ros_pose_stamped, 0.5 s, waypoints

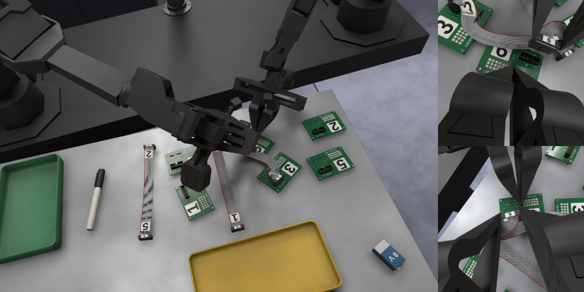R 360 22 57, -35 48 -80, 73 68 8, 24. L 348 65 17, 47 -46 -75, -70 -71 0, 0. Camera 762 -80 630, -55 8 -83, 27 96 -9
right_pose: {position: {x: 0.3600, y: 0.0220, z: 0.0569}, orientation: {x: -0.367, y: -0.876, z: -0.161, w: 0.269}}
right_gripper: {position: 0.0237}
left_pose: {position: {x: 0.3480, y: 0.0648, z: 0.0172}, orientation: {x: 0.865, y: -0.357, z: 0.327, w: 0.133}}
left_gripper: {position: 0.0000}

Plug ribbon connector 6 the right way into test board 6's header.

right_pose: {position: {x: 0.3591, y: 0.0234, z: 0.0461}, orientation: {x: -0.424, y: -0.852, z: -0.137, w: 0.274}}
right_gripper: {position: 0.0138}
left_pose: {position: {x: 0.3482, y: 0.0648, z: 0.0175}, orientation: {x: 0.864, y: -0.356, z: 0.329, w: 0.134}}
